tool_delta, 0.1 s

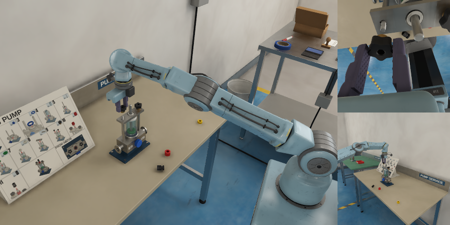R -142 703 995, 1 100 0, 56 0 83, 31. Base. Camera 1752, 3 59 80, 100 -5 0

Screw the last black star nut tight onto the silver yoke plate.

R500500503500500500489
